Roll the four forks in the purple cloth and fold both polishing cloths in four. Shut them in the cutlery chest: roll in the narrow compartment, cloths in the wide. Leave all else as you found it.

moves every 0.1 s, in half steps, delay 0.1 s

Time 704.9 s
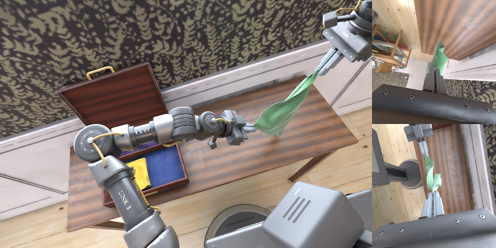C559 R576620352471595493475500597002e645569313 L534666338577560521474499597002e420614305

R499524479494510508500 L454468476497500516500
R498524481494508508500 L456470477497500516500
R496524480494508508500 L458472476496500513500
R496526480494508508500 L462472477496500513500
R493528481494510508500 L464472478498502514500e494452466
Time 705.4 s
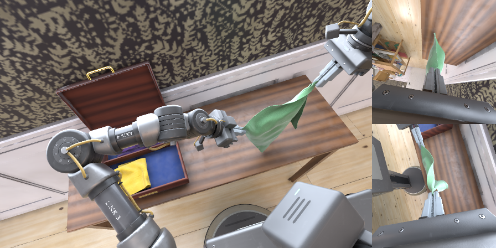C559 R576626347463592490483503598002e654578315 L523658331569570519474500597002e416602297

R490528480494510508500 L465472481497500516500
R488530479494508508500 L467472482495500515500
R485532480494508508500 L467472480496500513500
R483534481493508510500 L467474480496500513500
R483534481494508508500 L469476481498500514500
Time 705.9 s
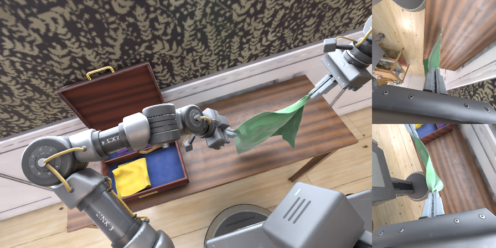C559 R573634342456589489490508599002e660587318 L515651326560579516474500597002e415592289

R484532479494508508500 L471476482496500513500
R484530481494508508500e512522503 L473478483496500513500
R485528484495506506500 L476480486497500512500
R486522487496506505500 L481484489497500510500
R490518489496504505500 L485486490498500508500
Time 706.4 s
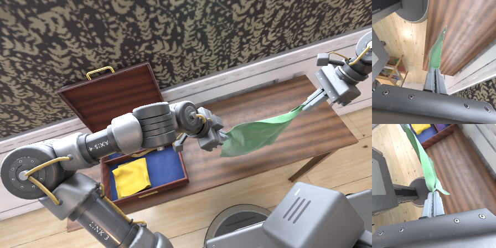C559 R569642338450586487495512599002e663592319 L508645322551585514474499597002e415586283

R495510493 L490492493
hold
hold
hold
hold
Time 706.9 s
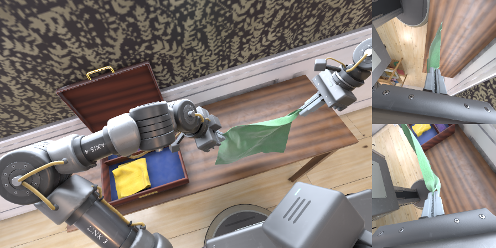C559 R568644337449585486497514599002e664594320 L506644321548586514474499597002e415584282

R500500500
hold
hold
hold
hold
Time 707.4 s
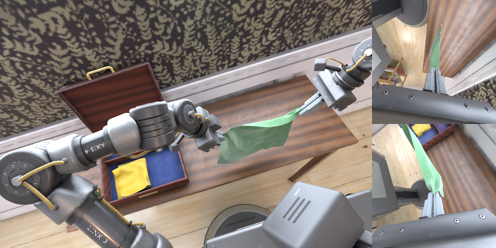C559 R568644337449585486497514599002e664593320 L506644321548586514474499597002e415584282

hold
hold
hold
hold
hold
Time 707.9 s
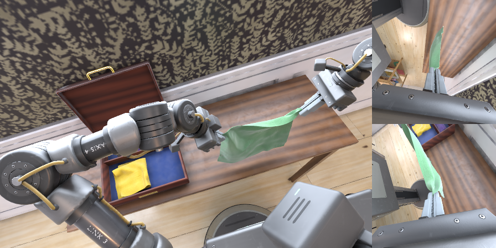C559 R568644337449585486497514599002e664593320 L506644321548586514474499597002e415584282

hold
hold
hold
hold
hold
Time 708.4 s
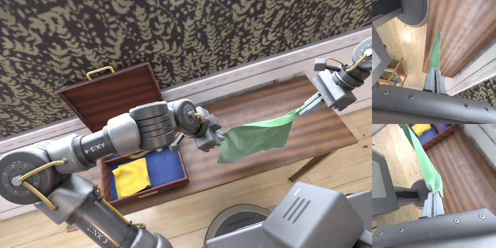C559 R568644337449585486497514599002e664593320 L506644321548586514474499597002e415584282

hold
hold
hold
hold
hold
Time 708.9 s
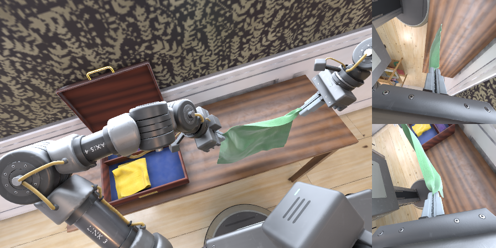C559 R568644337449585486497514599002e664593320 L506644321548586514474499597002e415584282

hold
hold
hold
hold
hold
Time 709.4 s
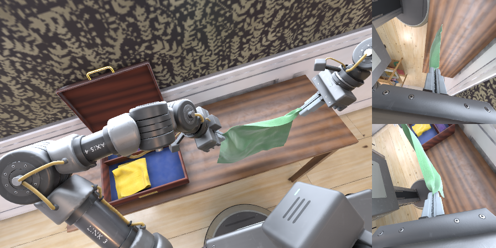C559 R568644337449585486497514599002e664593320 L506644321548586514474499597002e415584282

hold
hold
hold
R502510496502498501500 L500506496
R503520490504496500500 L502514492
R503528488504492500500 L503520488
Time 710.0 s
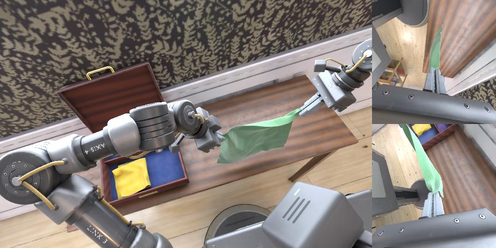C559 R568646336449585487495513599002e665595320 L506645320548586514474499597002e415585282

R503530488504492500500 L502524486
R505532489504492502500 L502526487
R503532493 L502524492e498506504
R501530498502498501500 L500524500e499508506
R499528506 L497526505e500510509
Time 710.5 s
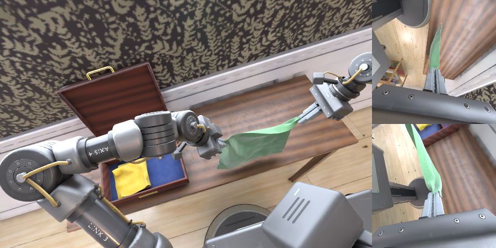C559 R569654334449585487490510599002e666598321 L507652318548586514474499597002e415587284

R496524513 L496526513
R494522522 L493524519
R492520525 L492520525
R492518530 L492518530
R493514534 L492514536
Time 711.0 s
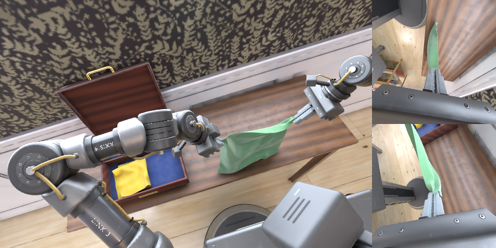C559 R568659339449585487490509599002e664600325 L505657323548586513474499597002e414591287

R491514538e481496517 L490514540
R489514541 L489514541
R489516541 L489516541
R489518541 L489518541
R491520542 L489520541
